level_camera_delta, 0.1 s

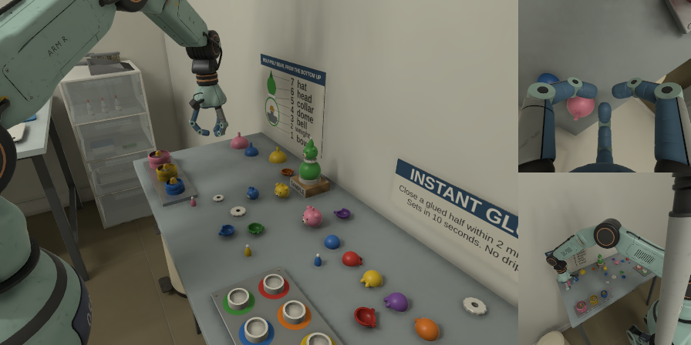R -150 380 953, 1 100 -4, -67 4 74, 22, tips 0 -19 133, 16 10 133, -16 9 133. Base. Camera 1239, -2 47 88, 100 4 0

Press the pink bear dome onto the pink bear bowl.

R541505529502500500500t500500500i500500500m500500500
